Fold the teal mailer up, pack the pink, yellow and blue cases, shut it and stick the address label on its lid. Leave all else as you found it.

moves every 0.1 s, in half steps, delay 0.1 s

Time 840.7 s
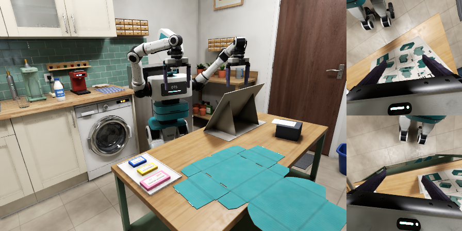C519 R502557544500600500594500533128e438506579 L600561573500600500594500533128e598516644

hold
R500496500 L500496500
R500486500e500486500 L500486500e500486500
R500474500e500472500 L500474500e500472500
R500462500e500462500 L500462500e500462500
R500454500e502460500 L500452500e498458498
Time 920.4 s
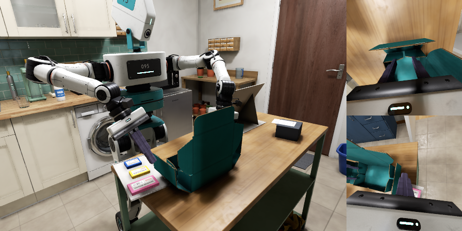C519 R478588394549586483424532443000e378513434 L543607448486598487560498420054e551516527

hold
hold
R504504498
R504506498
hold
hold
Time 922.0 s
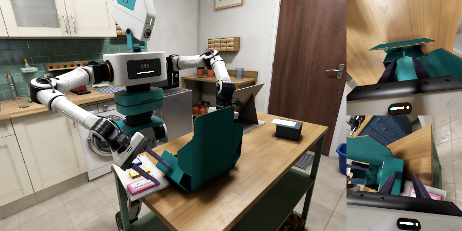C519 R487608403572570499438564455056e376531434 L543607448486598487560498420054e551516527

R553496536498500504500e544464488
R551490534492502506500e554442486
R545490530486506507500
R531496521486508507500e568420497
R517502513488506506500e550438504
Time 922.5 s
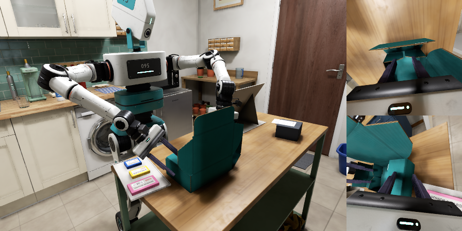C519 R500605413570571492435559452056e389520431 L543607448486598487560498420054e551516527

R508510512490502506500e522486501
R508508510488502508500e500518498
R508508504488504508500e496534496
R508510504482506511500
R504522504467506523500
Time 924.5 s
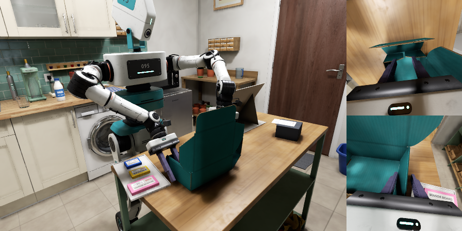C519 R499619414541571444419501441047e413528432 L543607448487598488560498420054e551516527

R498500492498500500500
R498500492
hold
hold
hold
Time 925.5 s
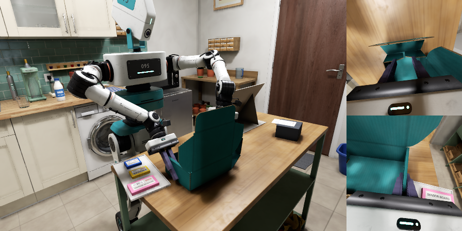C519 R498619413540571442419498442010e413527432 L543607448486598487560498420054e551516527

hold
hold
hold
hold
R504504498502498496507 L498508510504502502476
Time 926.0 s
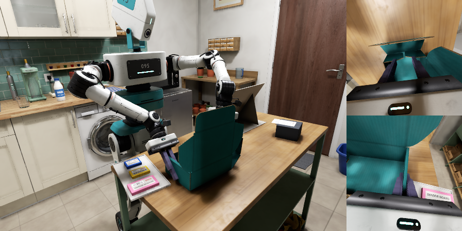C519 R498619413540571442419498442009e414527432 L543607448486598487560498420054e551516527

L494482506
R500504500 L475460479490504504500
R496502502 L452446446476506507500
L431460425468506511500
L417480411462508513500
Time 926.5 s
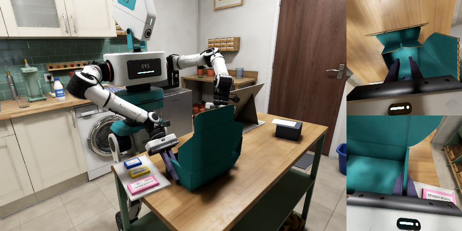C519 R498619413541571443419500441009e412528432 L536599441482596479557493418030e551513528

L410492407460508512500
L408494409460508512500
L406500410462508511500
L411510413466506509500
L429522433474504505500
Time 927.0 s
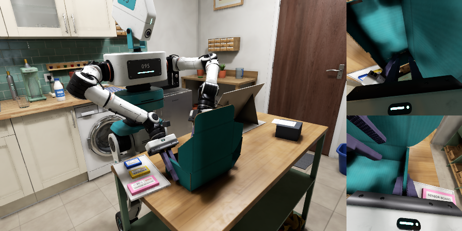C519 R498620413541571443419500441009e412528432 L511597417469581450553471420030e547520522

L452530456484502503500
L477534477492500502500
L490536490
R504496502500500498500 L498540498
L502544500
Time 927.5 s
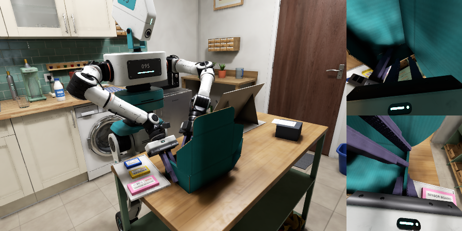C519 R497621412540572443419500442009e412528432 L502603408466574442553464423030e540530517

L504556502
L504566502
L504566502
L504568502
hold
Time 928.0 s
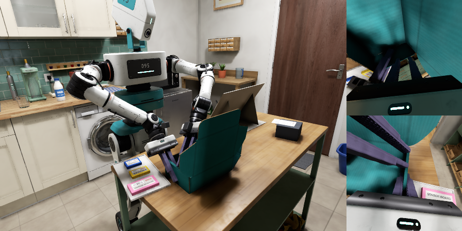C519 R497621412541571443418500442009e412529432 L502604408463571440554464424030e540533517

hold
hold
hold
R502506496
hold
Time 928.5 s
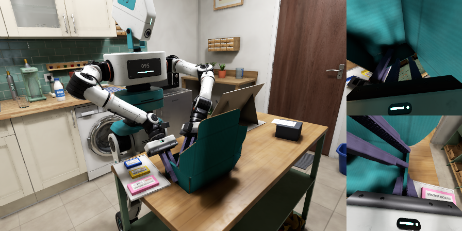C519 R497621412541571443419500442009e412529432 L501604408463571440554464424029e540533518

hold
R502506496
R502508494502500500500
hold
hold
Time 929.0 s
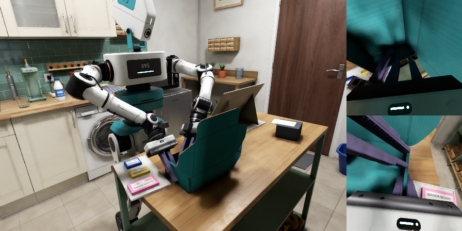C519 R497621412542571443419501442009e411529432 L501604408463571440554464424029e540533517

R502506494500500502500
R502506494500500502510
R504502498
R506498504498500502500
R508498504
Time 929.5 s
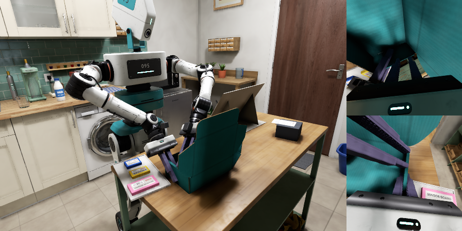C519 R498620413542571443419501442019e411529432 L501604408463571440555464424029e540533517

hold
R504504498500500502491
hold
hold
hold
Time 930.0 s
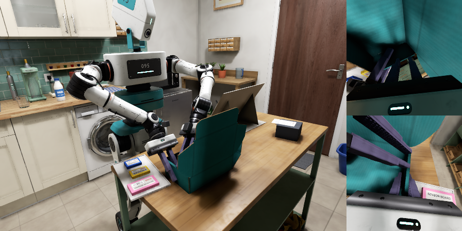C519 R498620413541570442419500442020e412529432 L501604408463571440555464424029e540533517

hold
hold
hold
R508506500502500500496 L502532500506500490527
L504504502
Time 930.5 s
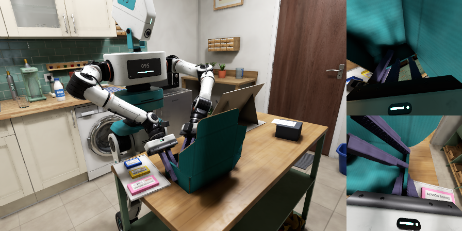C519 R497620412541570442418500442009e412529432 L502604408464572440554464424029e540533517

L517472513506502490500
L531452535504508490500
R502504500500500502497 L562454558499520480500
L575478579499534472500
L577484585499544468500
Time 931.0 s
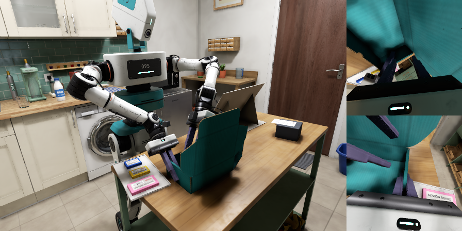C519 R498620412541571442419500442009e412529432 L511596417467577445541460418056e547523523

L573478583499550468500
L569470579501554468500
L567466577501556468500
L567464575501556468500
L569466573501556470500
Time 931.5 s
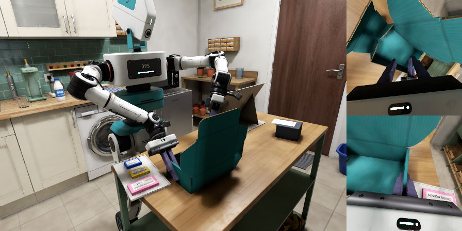C519 R498620412541571442419500442009e413529432 L532587441470587461481454413056e561516541

L580476561503558472500
L590490549503560476500
L596496542503560478500
L596500542503556480500
L594512548501540484500
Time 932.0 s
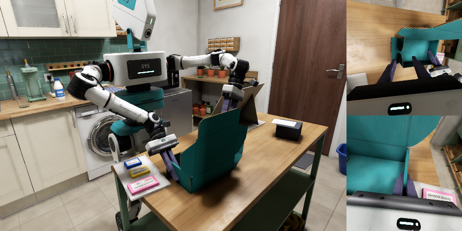C519 R498620412541571442418500442009e413529432 L556583455474594478430466438056e563516544

L586524553502520492500
L555520536500506496500
L518508511500502498500
hold
hold
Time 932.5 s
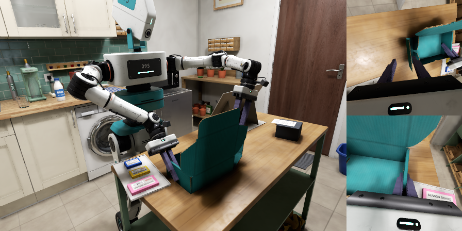C519 R498620412541571442418500442009e413529432 L568587462476595480423469445056e565518548

hold
hold
hold
L498500500
hold
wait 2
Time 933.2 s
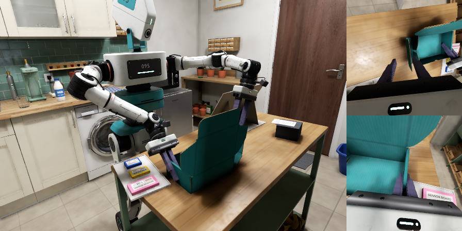C519 R498620412541571442418500442009e413529432 L568587462476595481423469445056e565517548

Le498486498
Le496476498
Le494470494
Le492468492
Le490466490
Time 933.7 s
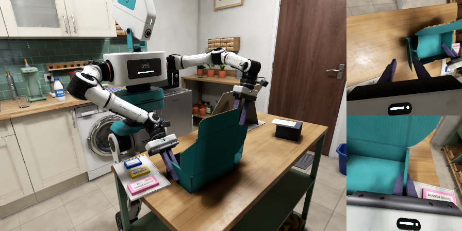C519 R498620412541571442418500442009e413529432 L568587462476595481423469445056e564513547

Le490470490
Le488470488
hold
hold
hold
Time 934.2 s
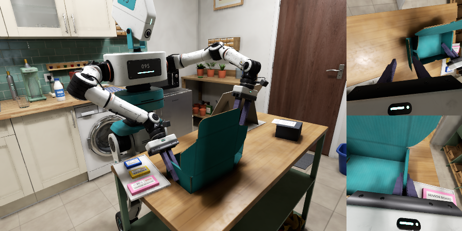C519 R498620412541571442418500442009e413529432 L568587462476595480423469445056e561506545

L506546500487500521500
L508586502473500539500
R500504500 L508596502473500539500
L494574492479498527500
L467546477487498517500
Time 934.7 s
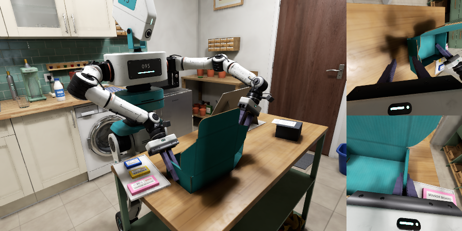C519 R498620413541571442419499442009e412529432 L569602462455583467433444452056e565522548

L453522468492500510500
L445512462494500506500
L442512460
L445508462
L447498462502500498500
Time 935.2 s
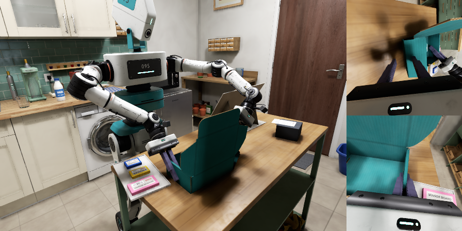C519 R498620413541571442419500442009e412529432 L554608452449577461438436455057e563530544

L449490464500498492500
L453486466497492486500
L459490470491484476500
L465498477487480466500
L476504489489482464500
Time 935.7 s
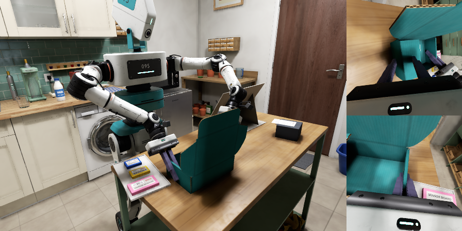C519 R498620413541571442419500442009e412529432 L543605444464581454433443452056e563522543

L486508497495488466500e471422471
L492512498499490466500e450422450
R500504500502500500500 L494514498501490468500e434426438
L496514500501494474500e448456454
L496514502499496480500e475490475
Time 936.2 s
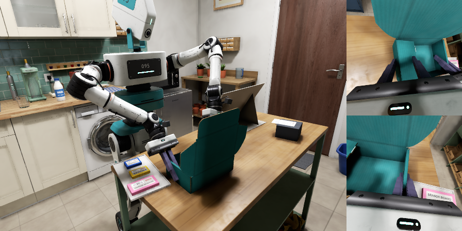C519 R498620413541571442419500442009e412529432 L540607443497585448424464446057e552499534

L496514500497496482500
L496512500497496482500
L498508498495496482500
L500510498495496482500
L500514498495496478500
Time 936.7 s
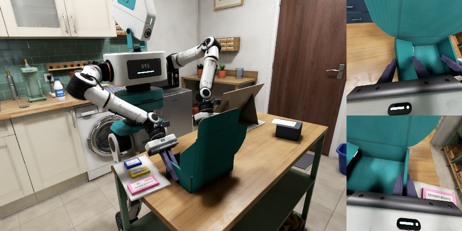C519 R498620413541571442419500442009e412529432 L540609444514583445420477444057e549500530

L498522500495494466500e497554476
L498530500492494458497e493576468
L500532496495496464509e491574472
L502530494497498478500e493564482
L502522494
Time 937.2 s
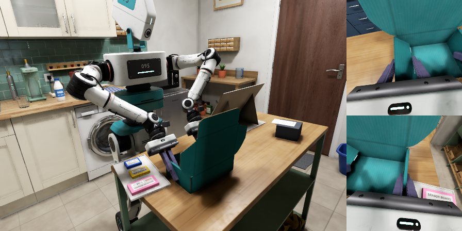C519 R498620412541571442419500442009e412529432 L539615444540572443419499441055e548514524

hold
L502504498500500500490
hold
hold
hold
hold
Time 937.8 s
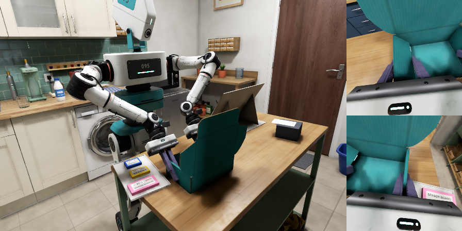C519 R498620412541571442419500442009e412529432 L539617444542570442419500442056e548518523

L496500496500500502508
hold
hold
hold
L518508507500500500490e517514515
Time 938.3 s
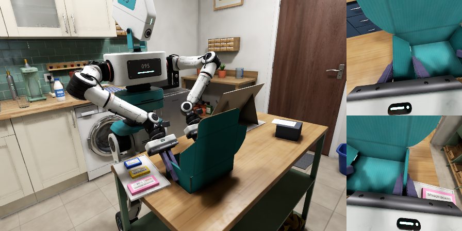C519 R498620412541571442419500442009e412529432 L539617444541571443419500442056e548518523

L533512513500500500490e533524533
L531510515500500500460e527524527
L524502511500498498460e519514521
L516498505500498498460e515514515
Le510512512
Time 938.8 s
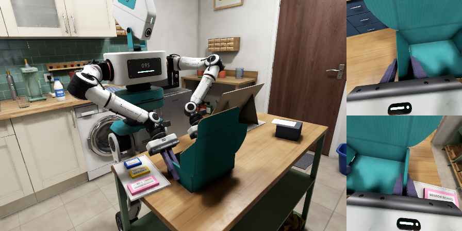C519 R499620413542571443419501442009e412529432 L543619446540571442418499442047e553522529

hold
L502496500
hold
hold
L498496498
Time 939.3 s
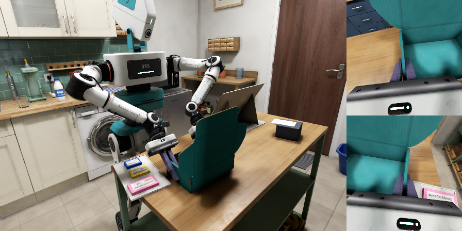C519 R498620413542571443419502442009e411529432 L545619446541571443419500442011e554524530

L498496498498500500496
hold
hold
hold
hold
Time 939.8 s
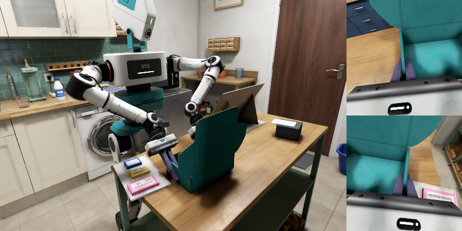C519 R498620412542571443419502442009e411529432 L545619446542571444419502441010e553524529

hold
hold
R512504512500496502500 L507498518498498502500
R525502523500494502500 L513500538500494500500
R531502533500492502500e530500507 L520502549500492502500
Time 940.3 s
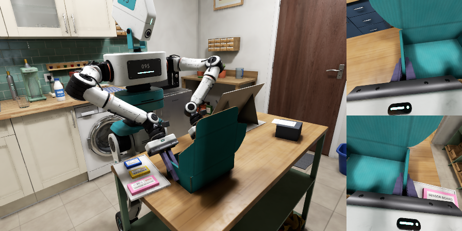C519 R500620414544571444420503441009e413529432 L546619449544571445420502440010e555524531

R533502535500492502500e530496507 L520502551500492502500
R527502531500492502500 L516500543500492502500
R519502521498494502500 L511500532498494502497
R510502512 L505498516498498500497
L500498506
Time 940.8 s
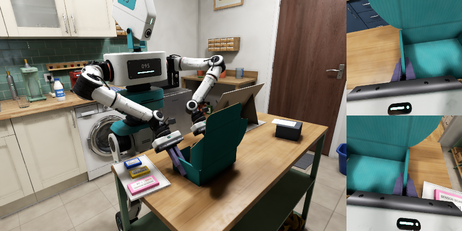C519 R506620421547571447424502436009e418529433 L550619459547571448424502435009e559524536

hold
L498498498498500502500
hold
hold
R490452508511500514521 L500500498
R485406519521502519500e486400497 L502502498496502504500
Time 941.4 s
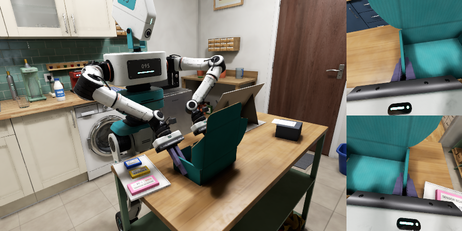C519 R506619422546572448424502435009e418530433 L550620460547571448424502435009e559524536

R499396526528510495500e464422493
R515412531533518463500e433472487 L520518509502494492508
R517450513540528458500e442504488 L500506496500498496490
R527472517547532464500
R539480525551532472500
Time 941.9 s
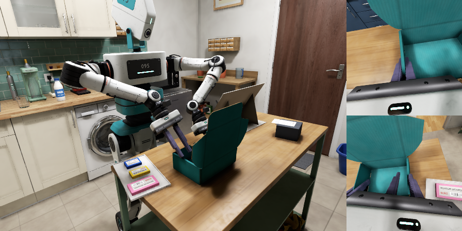C519 R508599427552577463417535457030e407519431 L550620459546571447424501435009e559524537

R541486526555532476500
R543490526557532478500
R549492530557532480500e512520500
R559496536557532486500e530520505
R567498537558532490500e542526508
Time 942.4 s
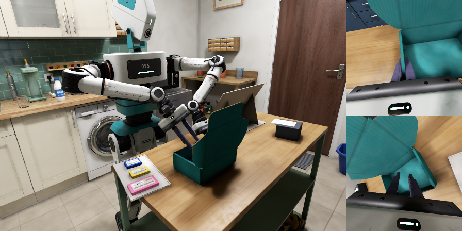C519 R522596436559580488421560510030e410525431 L551620459546571447424500435008e560524538

R572502539558530492500e550530512
R574500539558530494500
R582502545554530496500
R588508551550528496500
R586518549540522498500
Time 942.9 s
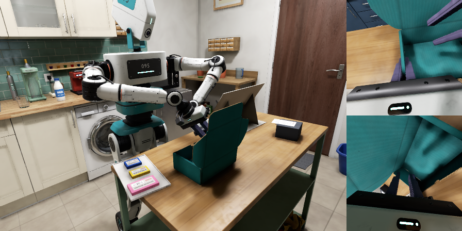C519 R541597446562577510432547556030e422532435 L551620459546571447424500435008e560524537

R574526541530514501500
R547532528516508501500
R519538513
R504538504498500498500
R500544500
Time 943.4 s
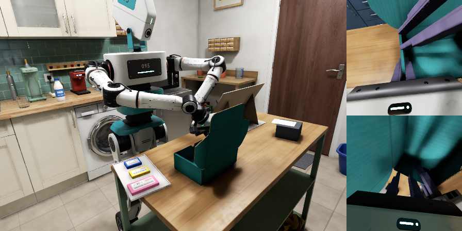C519 R555603454564574519438535571030e437541444 L551621460545572448424500435008e560524538

R498554498
R498564496
R496566494
R496566494
hold
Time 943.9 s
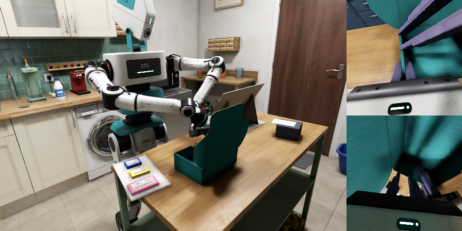C519 R555604454566572522439535571029e437544444 L551621460546570446424500435008e560525538

hold
L494488494502500500510
L494488494502500500503
R498566494 L494490494
hold
hold
